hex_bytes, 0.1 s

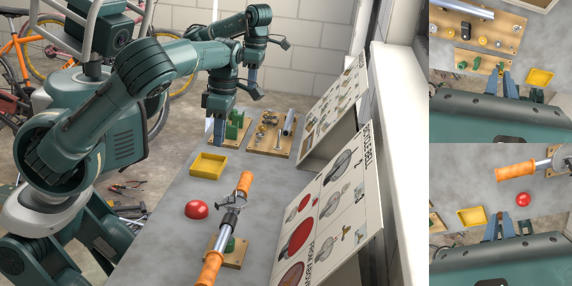R 42 497 1064, 0 100 0, -23 -1 -97, 12. L 139 474 1387, 0 100 -1, -24 -1 -97, 12. Base. Camera 656, 3 43 90, 100 -6 0

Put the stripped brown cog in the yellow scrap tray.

7956E281B800800800FFF800800800800800800FF3800800800
